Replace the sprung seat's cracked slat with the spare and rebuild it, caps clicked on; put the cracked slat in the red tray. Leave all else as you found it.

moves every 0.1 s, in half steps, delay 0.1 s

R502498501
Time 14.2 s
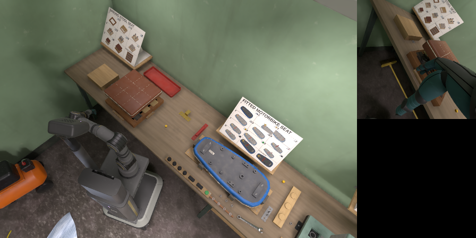C559 R373835447500600500533500594080t513490603i518589604m503590605e434781381

R502496501
R502488501e500488500
R502474501e500474500
R502460501e500458500
R502450501e500452500
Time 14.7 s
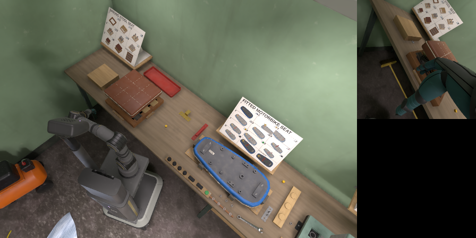C559 R373833447501600500533500594080t513490603i518589604m503590605e434779381

R502438501e501450498
R504438502e501450498
R504442502e503450499
R504448502e502450501
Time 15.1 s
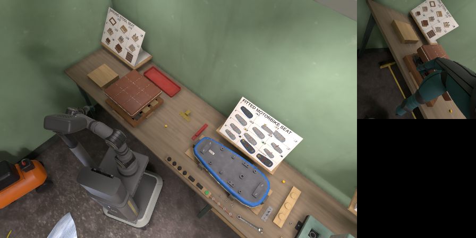C559 R373823447500600500533500594080t513490603i518589604m503590605e434770381

R502450501e500450500
R502452501e500450500
R502452501e500450500
R503450499e500450500
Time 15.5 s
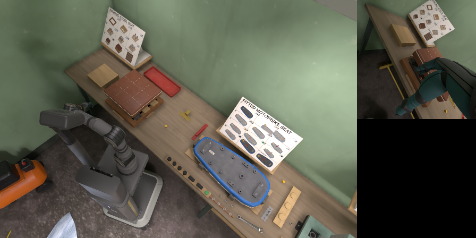C559 R373814448500600500533500594080t513490603i518589604m503590605e435761381

R503450499e500450500
R502450501e500450500
R504448502e500450500
R504448502e500450500
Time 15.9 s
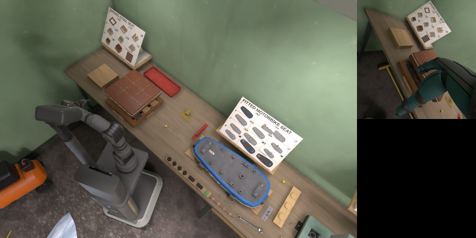C559 R373805447501600500533500594080t513490603i518589604m503590605e435752381

R504450502e500450500
R502452501e500450500
R502454501e500450500
R502458501e500450500
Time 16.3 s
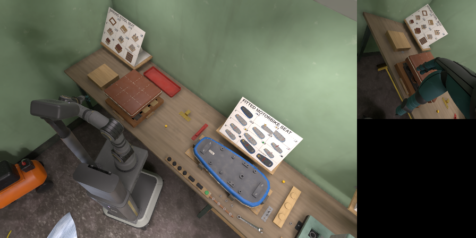C559 R373796447500600500533500594080t513490603i518589604m503590605e435743381

R502470501e500458500
R502484501
hold
hold
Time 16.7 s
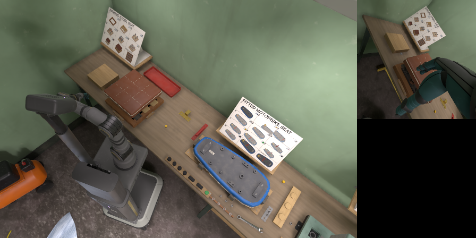C559 R373790447500600500533500594080t513490603i518589604m503590605e434735382

hold
B500505496
B500515490
B499527482
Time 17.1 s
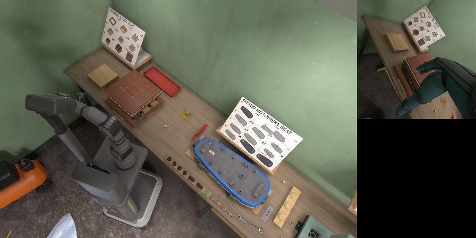C559 R373790448500600500534500594080t513490603i518589604m503590605e434735382

B499538474
B499547467
B500555461
B500562457
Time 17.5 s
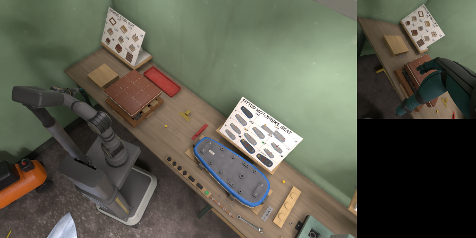C559 R364790458500600500541500591080t513490603i518589604m503590605e421735386

B500566454
B500568453
R504498502 B501568452
B501566454
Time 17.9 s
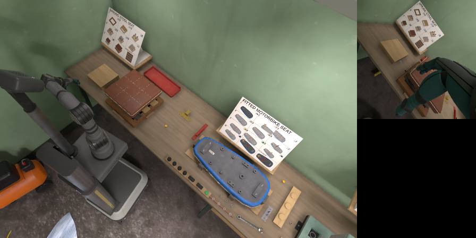C559 R350790477500600500553500585080t513490603i518589604m503590605e398735397

B500562457
B499556461
B499547467
B500537474
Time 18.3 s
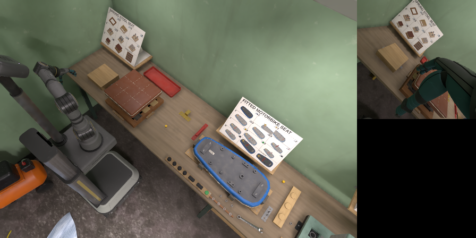C559 R341790495501600500563500577080t513490603i518589604m503590605e378735411

B500527481
B500516489
hold
hold
